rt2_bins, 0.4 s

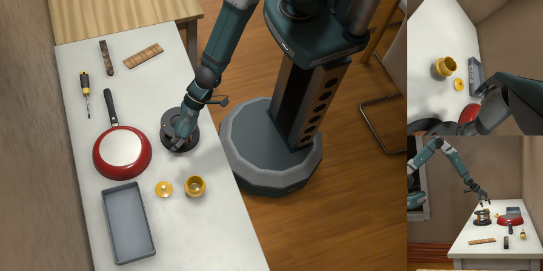R 593 245 132, 26 -19 -95, 69 72 4, 48, tips 15 3 124, 15 90 126, 6 43 74. Base. Camera 793 875 1293, -21 -46 -87, -92 39 2

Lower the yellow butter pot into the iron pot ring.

0 121 178 123 93 82 200 128 128 128 128 128 128 128 128 128 128 128 128 128
